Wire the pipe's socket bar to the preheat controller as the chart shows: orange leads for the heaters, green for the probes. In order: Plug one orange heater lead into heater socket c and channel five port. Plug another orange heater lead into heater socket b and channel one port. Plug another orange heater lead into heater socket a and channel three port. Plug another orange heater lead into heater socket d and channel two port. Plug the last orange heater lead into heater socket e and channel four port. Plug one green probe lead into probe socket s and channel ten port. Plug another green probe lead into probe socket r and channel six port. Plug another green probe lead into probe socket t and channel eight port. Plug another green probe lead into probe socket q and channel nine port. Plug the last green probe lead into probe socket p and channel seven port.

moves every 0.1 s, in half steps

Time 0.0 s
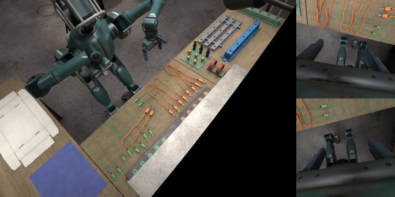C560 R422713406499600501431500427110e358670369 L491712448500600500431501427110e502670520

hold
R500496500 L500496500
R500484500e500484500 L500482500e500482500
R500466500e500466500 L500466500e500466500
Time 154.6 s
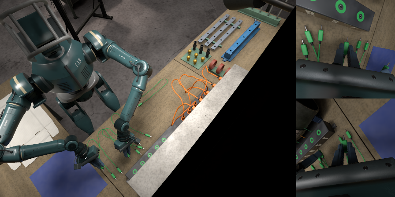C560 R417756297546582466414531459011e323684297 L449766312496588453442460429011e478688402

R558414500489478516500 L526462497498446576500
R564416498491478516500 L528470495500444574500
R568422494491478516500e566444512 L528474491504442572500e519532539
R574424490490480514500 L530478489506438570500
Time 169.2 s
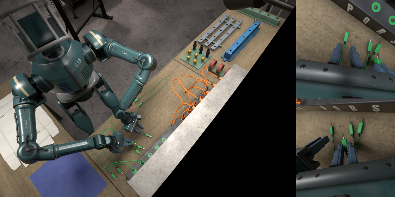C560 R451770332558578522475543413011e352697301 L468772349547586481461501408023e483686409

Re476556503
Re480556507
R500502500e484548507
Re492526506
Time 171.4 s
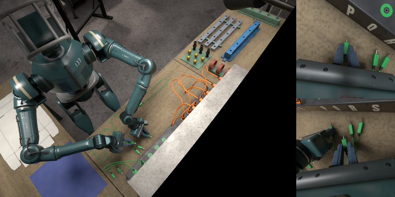C560 R451770332558578522475543413011e348709302 L476783346548586481462501407011e482693408

R494496508504502500500 L496488506
R488492514508506502500 L487472516500500502500
R481488519518512505500 L467458535502500504500
R479484519528520507500 L446454558504500510500
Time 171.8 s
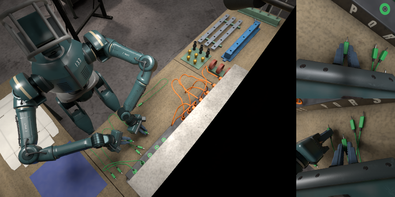C560 R448768335558578525468550419011e346709302 L471777351546587482462501408011e484690410

R481482517540528511500e484504497 L431454580507502520500e523462541
R488482514548534514500e482510499 L427456590511504530500
R492482510551538518500e484510499 L427448594515506544500
R494484506551538518500 L433432592518506557500
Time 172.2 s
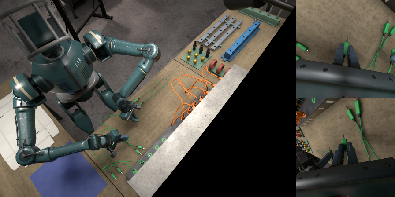C560 R445764338557574536445567450011e342711301 L456766369522597487459498409011e489682422

R498484504549538520500 L445416582516508561500
R500486500547540520500 L456400571510510560500
R502488496547542522500 L468386555502508550500
R506488496545544521500 L481378539495506540500
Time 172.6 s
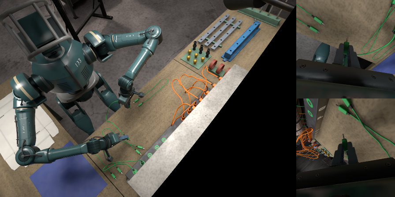C560 R445762338558569544428568487011e340713302 L448748381487599492457487410011e493677448

R508490494543544519500 L497376520487506526500e493478590
R512492490541546519500 L512378502482506513500e490474570
R516494487541550519500 L531380481476504501500e488472548
R518494489539550517500 L547392464476502491500
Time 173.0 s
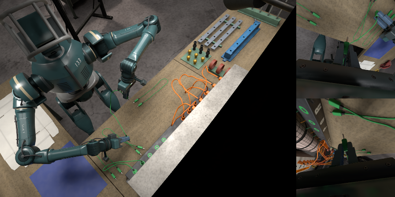C560 R448760336563564543422551537011e340713302 L451720381477595478456470415011e491672463

R522496487538552515500 L564406444477504483500
R527498483536554513500 L576422426477504475500
R531500479536556511500 L585446417479504471500
R533500477536556507500 L591462411481504469500e497474454
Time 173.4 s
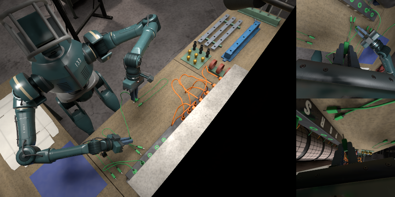C560 R454760332572561533441529575011e341712302 L468706366492593465448466422011e491667459

R537502473534556503500 L593478407485504469500
R543502469534558499500 L595490403489504468500
R553504464536558495500 L595504403493506466500
R561506456532552491500 L591516407495506464500
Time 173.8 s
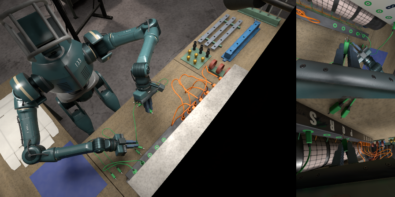C560 R464760326583554516476508597011e344716304 L487704347512590459437475426011e490664446

R564506452524538493500 L589532411499504464500e491498422
R560504452514522494500 L583546417503504466500e487502420
R549502456506510498500 L566554432507502470500
R537502465502504500500 L550558452511502474500
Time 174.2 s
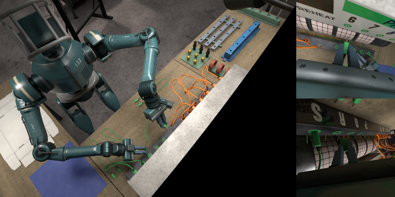C560 R475761316586551509490499600011e353720308 L503713332531587462432492427011e488665430

R527498473e530480503 L533552469511502480500
R519500483e522482501 L519540483508500488500
Re510492500 L508522492504500494500
R502500498
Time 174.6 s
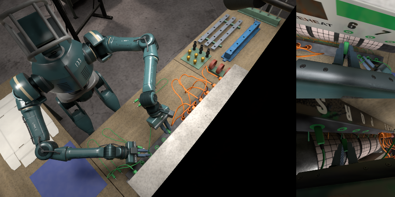C560 R479761313586551509490499600011e358717309 L507719329537587466431501427011e486667422

hold
hold
hold
hold
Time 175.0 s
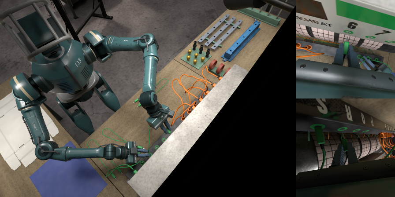C560 R479761313586550509490499600011e358718309 L506719329537586466431501428011e486667422

hold
hold
hold
hold
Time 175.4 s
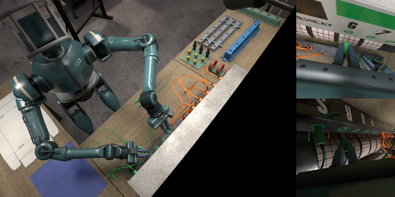C560 R479761313586551509490499600011e358718309 L506719329537587466431501427011e486667422

R500506500 L504500496
R500514500502500502500 L510502492
R502518502 L510502490
R502516500 L510500490
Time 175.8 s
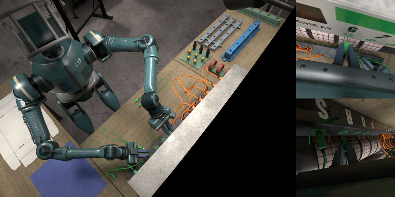C560 R479764313585551509490498600011e359718309 L508720327537587466431501428011e486668421

R500518500 L514498486
R498524500500500502500 L519500483
R500534500500500504500 L527502475498498498500
R500546500500500508500 L535502467494500496500
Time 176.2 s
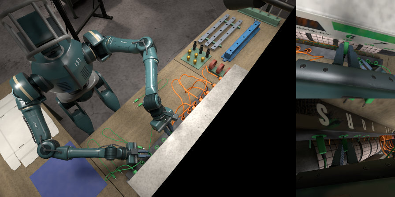C560 R479766314586551509491499600011e359720310 L510719325537587468432502427011e485669417

R500554500 L531502471
R500560500502500510500 L531502473
R500560500
L529502475492500494500
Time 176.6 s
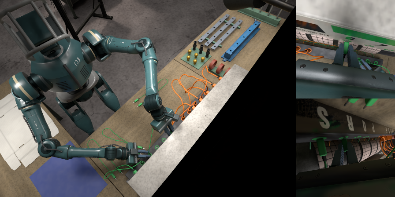C560 R479767314586550508491499600011e360721311 L511719325536587468431501427011e484669416

hold
R500552500 L527502477
R500536500502500510500 L519502483
R500520500502500508500 L510502490494500496500
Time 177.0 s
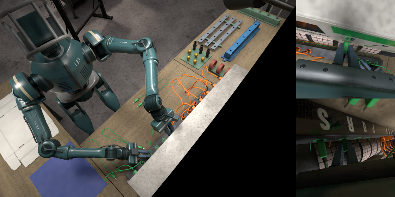C560 R479768314586551508491499600011e360721311 L511719325537587467431501427011e485669416

R500510500502500506500 L506502496496500498500
R500504500 L504502498
R502500498500500502500 L502502500
R502498498500500500500 L500502500
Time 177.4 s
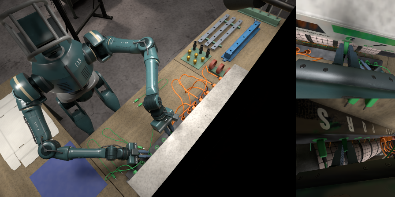C560 R479768313585552509491498600011e359720311 L511719325537586466431501427011e485669418

L500502502500500500500
hold
hold
hold
R500516500500500502500 L506502494
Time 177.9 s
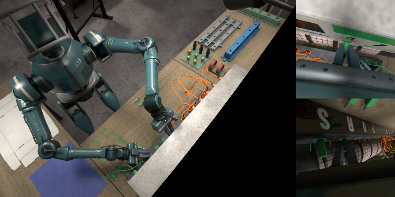C560 R479768313585552509491498600011e359720311 L511719325537586465431501427011e485669418

R500528500500500504500 L512502488500500498500
R500520500500500502500 L508502492
R500510500500500502512 L504502498498500500512
R500506500 L502502500
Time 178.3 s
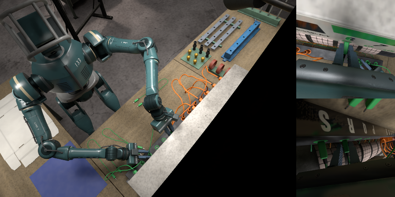C560 R479769313585552509491498600022e359721311 L511719325537586466431501427016e485669418

hold
hold
R496498502 L498498502
R488490500 L490488510
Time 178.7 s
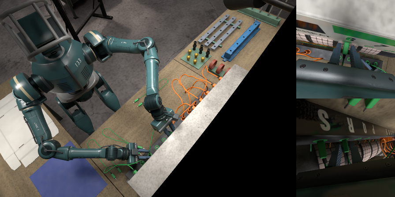C560 R478768313585552509491498600023e359720311 L511719325537586466431501427023e485669418

R474478499496498500500 L475472521502500502500
R454468503490496506500 L451460538502500506500
R434466506480494513500 L430456554502500510500
R418464513465486523500 L414464567502498514500e508468558
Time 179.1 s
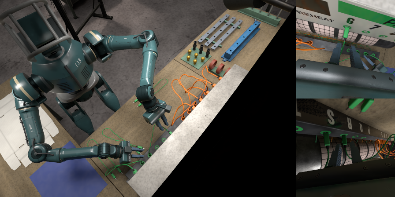C560 R470763314582556507488505599023e351717306 L502713332534588466431499427023e487664425

R409464519453480532500e453434464 L402470575503498518500
R411468521447474540500e473426471 L393482579503498522500
R417474523447470544500e491426480 L389488580505498526500
R423482526448466546500e504428486 L389496578507496528500
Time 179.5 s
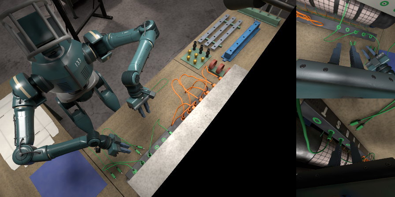C560 R450755318563578494463537585023e344703300 L478708349519593468434489426023e488660437

R427486526450462548500 L388500574509496532500
R431490526456458549500 L384508572511496536500
R433494524460456551500 L382518568513494540500
R433498524464452551500 L384540556515494539500e506514504
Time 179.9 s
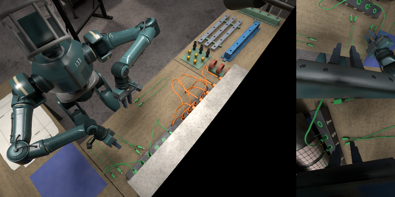C560 R437753322542589483433543560023e348691299 L457709361500597474440479423023e489661443

R435502524470448551500 L393564541517496533500e505518482
R437508520478444547500 L413592519515500519500e501522456
R440514514485440544500 L436608498510504502500e498526436
R444520508489436538500 L457616479506506488500e491526416
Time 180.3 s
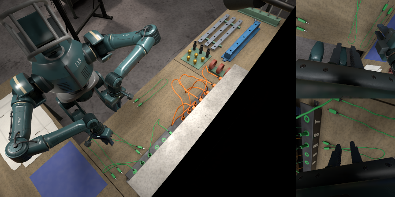C560 R423755326517596478403520514023e351683300 L438730365488598484443480421023e489665435

R448524504493432530500 L471616467501508480500e481526405
R454526497493430520500 L482616453497506470500
R460526489492426512500 L490612442491506464500
R469526483488426504500 L504602428487504460500
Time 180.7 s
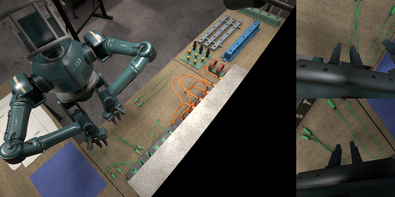C560 R414760325516597480407508464023e346682298 L435754355509598482436492424023e484671413

R477524477482428497500 L523590417483502457500
R491524472476432491500 L545576405483500461500
R505526464474440489500 L561558404483500467500
R521528463476456489500 L569540414485500477500
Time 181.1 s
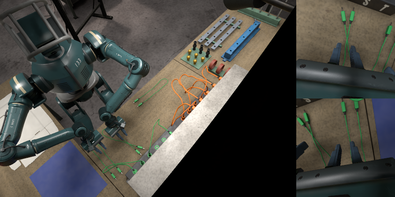C560 R413765319532592476434503425023e336684297 L444768337533590471434500425023e474679397

R531526463478472487500 L564526428489500484500
R531520473486486490500 L552514448492500490500
R523514483492496494500e514504500 L535508465
R512506490e510500500 L521504483498500498500
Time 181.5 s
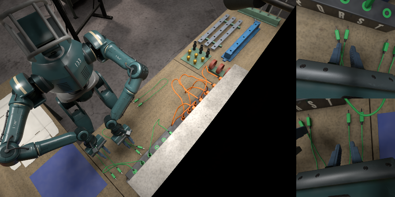C560 R418769314540587471441500419023e337687297 L453771327539586468434501425023e472684394

R504502496498500498500
R500500500
L502498500
L504500498498498500497
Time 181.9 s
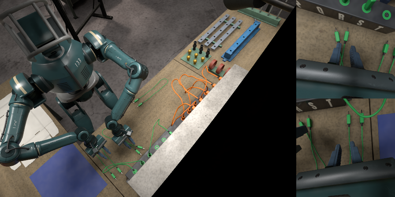C560 R418769313541587471441500419023e337687297 L454771327539586467434501425023e472684394

L512508488
L523516479
L531528471
L531536471500498500500
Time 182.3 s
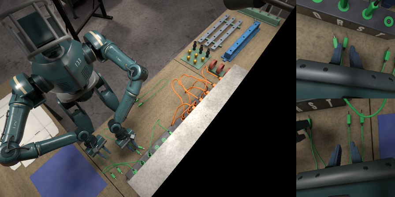C560 R418769313540587471441500419023e337687297 L459776322539586467435501424020e471687394

L525538477
L514536486
L506526494
L504516498500500500480
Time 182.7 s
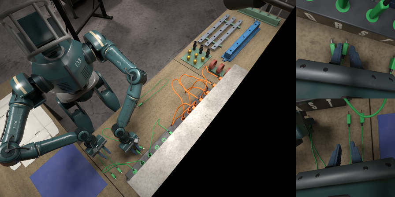C560 R418769313540587471441500419023e337687297 L462782320539586468435501424020e469692392

L502508498
hold
hold
L498498502
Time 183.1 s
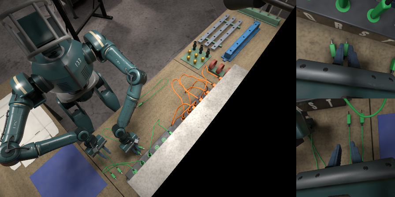C560 R418769313540587471441500419023e337687297 L462783320540586468436501424011e469693392

L496486506
R502500502 L494468514498500500500e510472506
R514500512502496500500 L497454542490492504500e533458529
R529502529502492500500 L506450572482482509500
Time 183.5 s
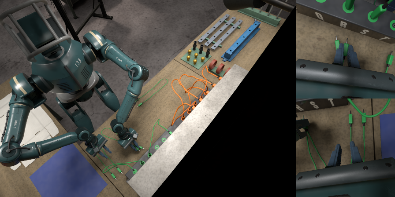C560 R420769315541587472442501418023e338687297 L461776326539585465438496422011e472688395

R554502550500484500500 L529460591471470517500
R576506569500478502500 L549474600463462521500
R594506573500474500500 L557484588463464521500
R602508569500472500500 L554490570469470519500
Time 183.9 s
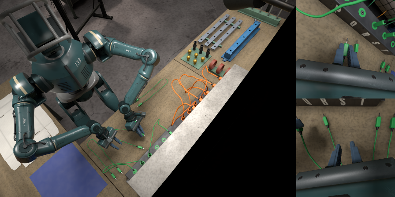C560 R437770329545587479456501410023e354689301 L470770345537580454461468414011e487686417

R599508547500476500500 L542494547479478515500
R585508521500484498500 L529498531486486510500
R560506498500490498500 L514500514
R534504489 L504500504498498502500
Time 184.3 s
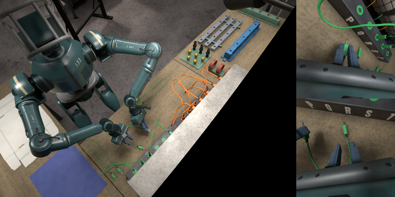C560 R452772333547587484466501406023e368691307 L475770350537578450470458414011e492688430

R514502490
hold
R500500498
hold
R502500498
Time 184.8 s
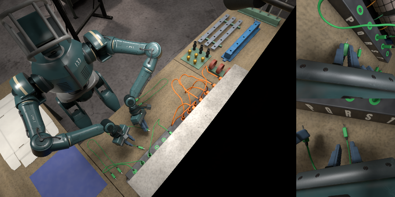C560 R453772332547587484466501406023e368691307 L475770350536578450471458414011e492688431

R508500494
R514500490
R510500492
R504500496
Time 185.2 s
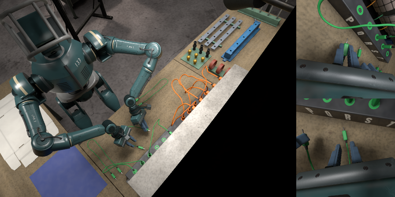C560 R455772331547587484466501406023e369691308 L475770350537578450471458414011e492688430

hold
R500500500
R502502500
R512508496
R524518491
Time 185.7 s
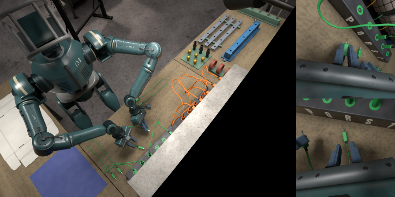C560 R457773330547587484466501406023e370692308 L475770350537578450471458414011e492688430

R534530487498500500500
R536538487
R526538491
R516534495
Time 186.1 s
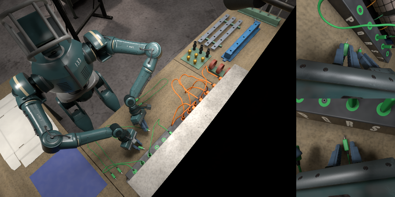C560 R463781328547587483466500406023e375697312 L475770350537578450471458414011e492688430

R508526496
R504516498500500500477
R502508498
hold
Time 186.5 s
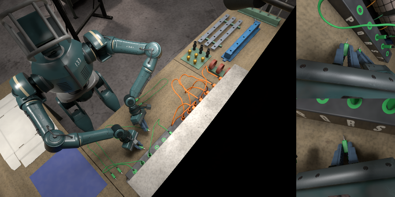C560 R464784328547587484466501406012e376700314 L475770350537578450471458414011e492688430

hold
R498502496 L498500500
R494490498500502500500 L486498510
R486476504 L469494523502502502500
